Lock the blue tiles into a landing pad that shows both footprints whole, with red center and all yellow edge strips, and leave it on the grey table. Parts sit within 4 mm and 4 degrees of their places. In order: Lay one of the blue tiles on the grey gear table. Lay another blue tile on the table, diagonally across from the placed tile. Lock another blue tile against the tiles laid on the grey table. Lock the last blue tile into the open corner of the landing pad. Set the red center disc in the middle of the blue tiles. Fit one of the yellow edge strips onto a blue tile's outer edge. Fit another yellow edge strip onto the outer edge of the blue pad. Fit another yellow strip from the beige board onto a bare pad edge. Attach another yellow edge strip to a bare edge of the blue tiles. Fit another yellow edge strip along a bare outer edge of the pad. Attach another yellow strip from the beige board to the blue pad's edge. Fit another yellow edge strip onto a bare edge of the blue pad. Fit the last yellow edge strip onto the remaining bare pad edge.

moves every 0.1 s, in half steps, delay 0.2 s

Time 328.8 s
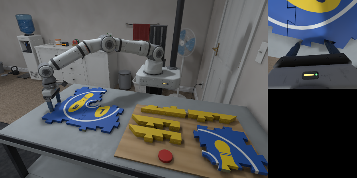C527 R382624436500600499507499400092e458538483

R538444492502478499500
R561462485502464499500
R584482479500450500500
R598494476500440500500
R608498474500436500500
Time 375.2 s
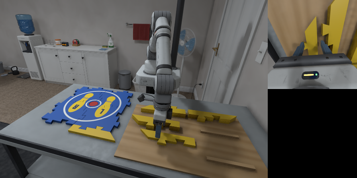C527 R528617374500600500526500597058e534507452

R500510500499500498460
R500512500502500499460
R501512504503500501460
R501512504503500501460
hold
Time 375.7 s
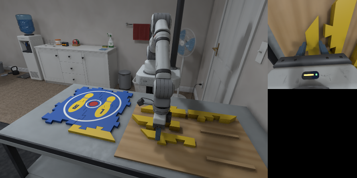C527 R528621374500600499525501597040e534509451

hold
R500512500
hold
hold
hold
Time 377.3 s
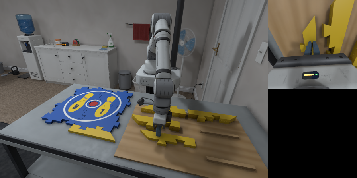C527 R529621374501600500525500597011e534509450

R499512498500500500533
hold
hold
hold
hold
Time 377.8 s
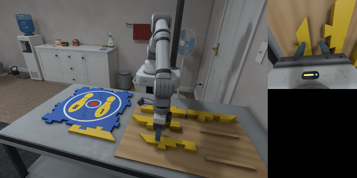C527 R528621374500600498525502597056e534509451

hold
R501508502
R501500502
R501490502
R501474502
R501466502
R501472502
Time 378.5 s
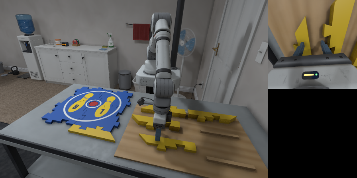C527 R528620374500600499525501597058e534508451

R500484500
hold
hold
hold
hold
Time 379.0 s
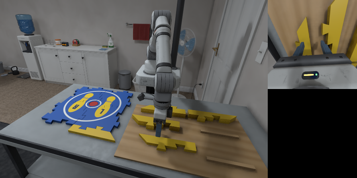C527 R528615374500600500525500597058e534505453

hold
R505498496
R513498489
R525500476
R536500465501498502500
R543498460
R541498463500498500500
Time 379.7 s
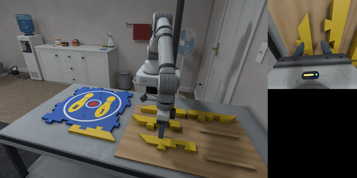C527 R532615370500600500525500597058e535507451

R530498472
R519498482
R508500493
hold
hold
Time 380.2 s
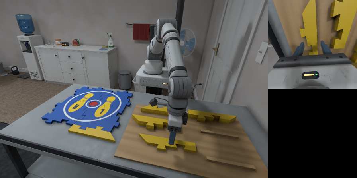C527 R540614363500600500523500597058e540514447

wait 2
R501506497
R501514497500498500500
R503526497
R502532499
R502528499
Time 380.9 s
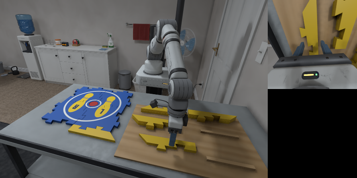C527 R540616363500600500523500597058e540515446

R500520500500500500460
R501512502500500500460
R501506502500500500460
R500502500500500500460
R500500500500500500460
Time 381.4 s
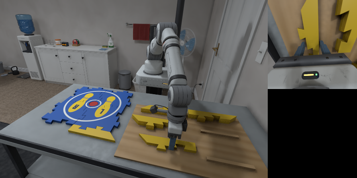C527 R540622362500600500523500597048e540519445

R500500500500500500490
R500500500500500500490
R500500500500500500490
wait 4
R500486500
R501470502
R497450508500504500500
R491442521500510500500
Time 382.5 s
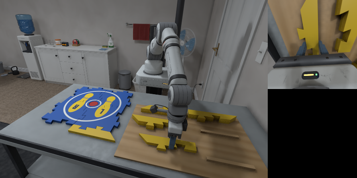C527 R541621362500600500523500597043e540519445

R480454544500522500500
R469476570500536500500
R455492596500550500500
R447496614500558500500
R445498624500562500500
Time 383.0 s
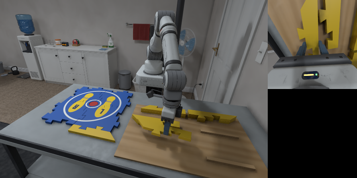C527 R535611373500600500542500591043e538506452

R445498626500564500500
R445500626503566501500
R443498626503566501500
R443498626502564499500
R443500625500564500500
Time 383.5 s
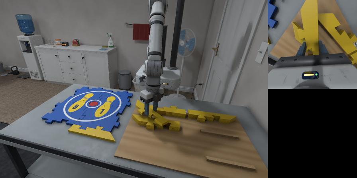C527 R521611405500600500585500553043e531487469

R445500624501564502500
R446500621503564501500
R449500614502560499500
R453504601502552499500
R466520575502538499500
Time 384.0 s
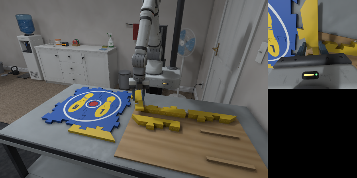C527 R506611437500600500600500498043e524476487

R479536546501524502500
R490542519501512502500
R496534506
R498518501
hold
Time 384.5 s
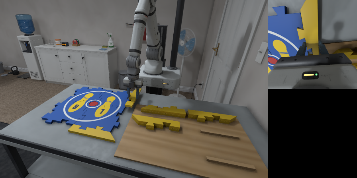C527 R499618451500600500596500472043e519475490

hold
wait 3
R497502499
R493504498
R494508500
R498510501
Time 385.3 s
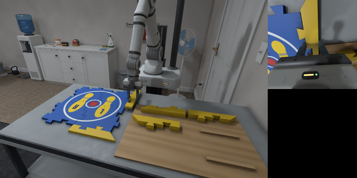C527 R499619451500600500596500473043e517477488

R501510502
R500508500
R500506500
hold
hold
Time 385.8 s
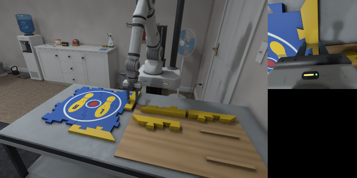C527 R498622451500600500596500472043e516478486

hold
R500498500500498500510
R500500500500498500509
hold
hold
R500492500
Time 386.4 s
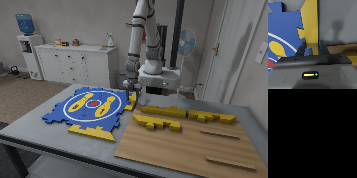C527 R498623451500600500596500473052e516479486

R501482502
R503464501
R506446498500498500500
R518440491500492500506
R539448483500482500500
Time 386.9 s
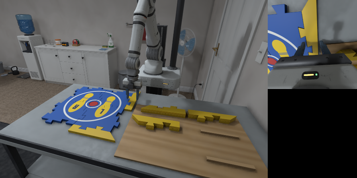C527 R498617451500600500596500473052e517477489

R565466473502472499500
R590484461502460499500
R606494451500452500500
R613498448499448498500
R616500449499448498500
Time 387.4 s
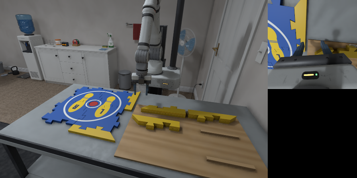C527 R514608444500600500600500497058e527472495

R617500449499448498500
R617500447499448498500
R617500447499448498500
R617502447499448498500
R617500449500446500500
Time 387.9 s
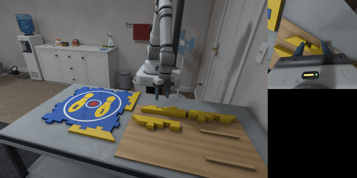C527 R544607431500600500590500543058e541474488

R617500447500446500500
R617500447499448498500
R617500447499448498500
R615500448499448498500
R608504452500452500500
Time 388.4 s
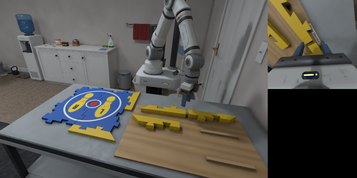C527 R575608418500600500561500580058e555480480

R593508458500458500500
R570510469499470498500
R540514482499482498500
R518512491499492498500
R507506495
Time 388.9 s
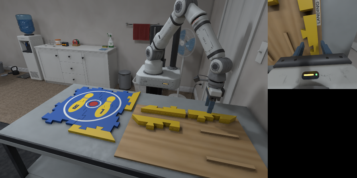C527 R599609408500600500528500596058e568489473

hold
R498500501500500500500
R498500501
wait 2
R501506502
R500514504500498500500
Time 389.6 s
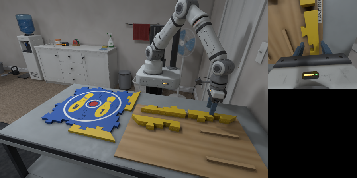C527 R600611407500600500526500597058e570491471

R500526506
R500530506
R500528504
R500520500500500500460
R500512500500500500460
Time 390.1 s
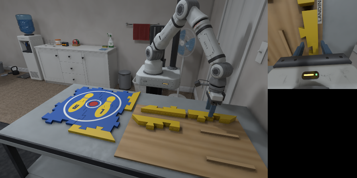C527 R600615408500600500525500597058e571493470

R500506500500500500460
R500502500500500500460
R500500500500500500490
R500500500500500500490
R500500500500500500490
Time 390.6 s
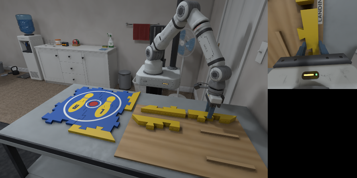C527 R600618408500600500525500597043e571494469

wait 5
R499502498
hold
hold
hold
R500488500
R496476500500502500500
R480462499500508500500
R460460500500516500500
R429472499500528500500
R401490499500538500500
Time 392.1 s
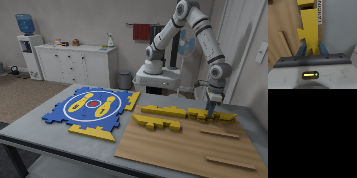C527 R598614408500600500527500596043e570492470

R379498497500548500500
R370500496500552500500
R366498496500552500500
R366500497500552500500
R366500497501554502500
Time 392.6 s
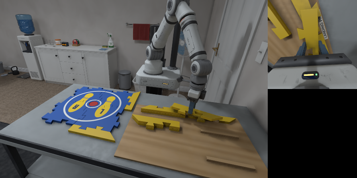C527 R572611407501600500559500581043e556486472

R366500497501554502500
R367498495499554503500
R367498495499552503500
R367498495500552500500
R366498497500552500500
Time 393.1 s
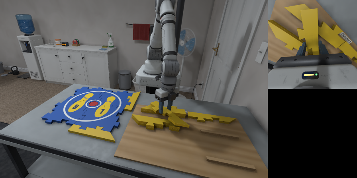C527 R538611406501600500590499544043e539485471

R366500497501554502500
R368500497501552502500
R378500495501548502500
R392504496498544501500
R422518498498532501500
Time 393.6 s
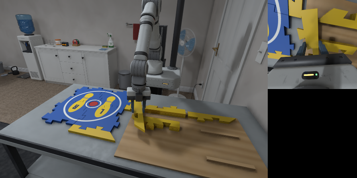C527 R503611404501600500600499497043e521489470

R452534497501520502500
R478540498501508502500
R493534498
R501518502
hold
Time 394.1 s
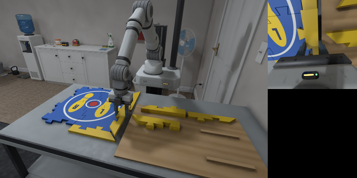C527 R484617403500600501596500472043e511495467

R502498499500500500500
hold
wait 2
R502502499
R503506497
R503510497
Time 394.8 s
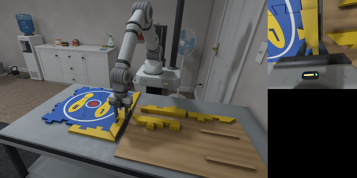C527 R484620403500600500596500472043e511496466

R502510499
R500510500
R500508500
hold
hold
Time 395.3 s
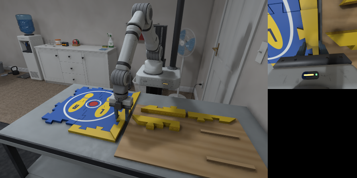C527 R485622403500600500596500472043e511498464

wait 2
R499500503500500500510
R499500503500500500509
R500500500
hold
R500498500
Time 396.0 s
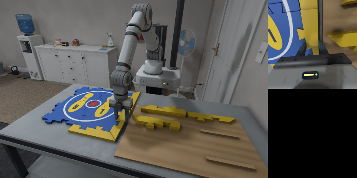C527 R485623403500600500596500472043e510498464

R501488502
R501474502
R507454502500502500500
R517444500500506500506
R541448501500516500500
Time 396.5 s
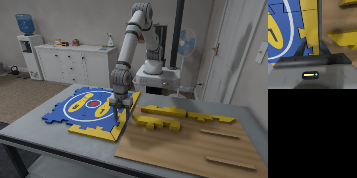C527 R485620403500600500596500472052e511497465

R568464504500526500500
R596482504500538500500
R617494504500546500500
R628498505500548500500
R630500504500550500500
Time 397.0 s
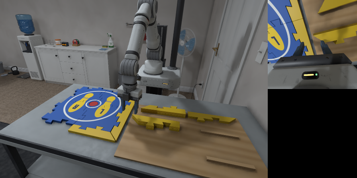C527 R498610404500600500590500455058e520489470

R628500505500550500500
R628500505499550498500
R630498504497550499500
R630498504497552499500
R629500507500552500500
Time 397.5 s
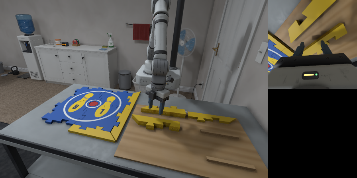C527 R532610405500600500562500421058e536485471

R628500505500550500500
R628500505499550498500
R630500504499550498500
R628500505499550498500
R625502504499550498500
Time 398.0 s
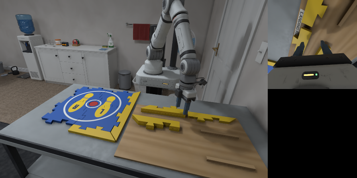C527 R566610407499600500521500402058e553485472

R611508505499544498500
R591514504500536500500
R556520502500524500500
R528522500499512498500
R509514501
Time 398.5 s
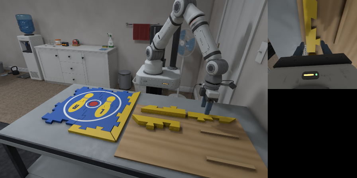C527 R596611408500600500481500402058e568490472

R502504499
hold
hold
hold
R500506500
R501514502500502500500
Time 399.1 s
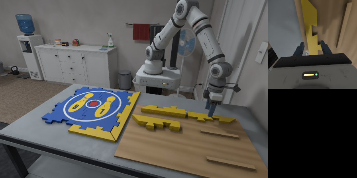C527 R599614408500600500475500403058e570492470

R501524502
R503530501
R502528499
R500520500500500500460
R498512501500500500460
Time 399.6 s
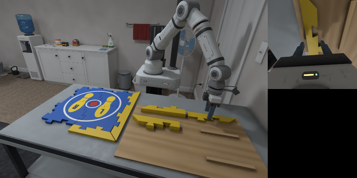C527 R600619408500600500474500403058e571494469

R500506500500500500460
R500502500500500500460
R500500500500500500490
R500500500500500500490
R500500500500500500490
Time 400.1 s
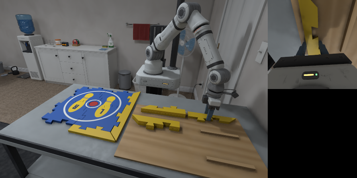C527 R600622408500600500474500403043e572496467

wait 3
R500488500
R500474500
R495454504
R484444508
R460454519
R436476533
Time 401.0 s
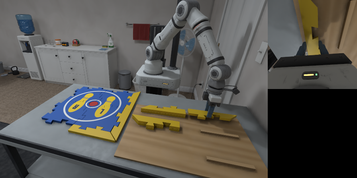C527 R599616409500600500474500403043e571493469

R413492546
R395496555
R386498561
R383498564
R386500565
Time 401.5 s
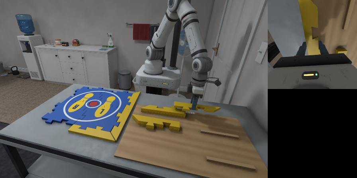C527 R578611419501600500474500403043e560483477

R386500567
R386500567
R387500569501502502500
R390500572
R391500574
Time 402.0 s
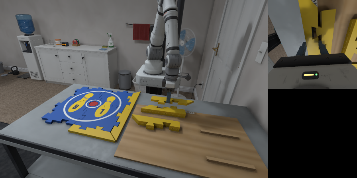C527 R548611435500600500474500403043e545475487

R391498574
R392498576502500499500
R395500579
R397500582
R397500584501502502500
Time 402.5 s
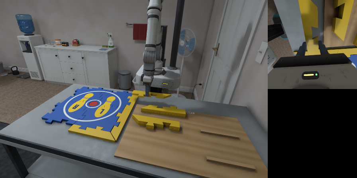C527 R520611455501600500473500404043e532470497

R397498584
R399500583
R401500583
R407500576
R419504567
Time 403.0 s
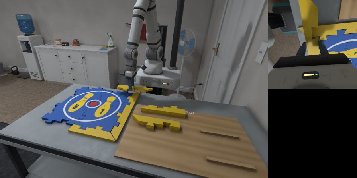C527 R494611476501600499473500404043e520468508

R441520548
R461536528
R481540512
R493532503
R500518500
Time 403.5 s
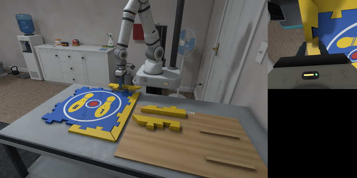C527 R478616489500600500473500404043e508470511

R500506500
hold
hold
hold
R495500498
R492502495
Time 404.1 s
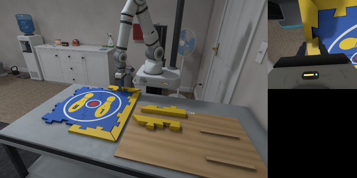C527 R477620489500600500473500404043e504473508

R492506497
R497510499
R500512500
R500512500
hold
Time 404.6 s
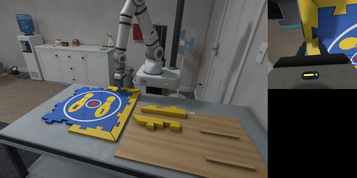C527 R476621489500600500473500404043e502474507

hold
R500500500
hold
hold
R500500500500500500510
R500500500500500500509
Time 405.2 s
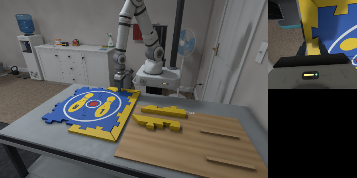C527 R476623489500600500473500404043e500475506

hold
hold
R500494500
R500484500
R502468499
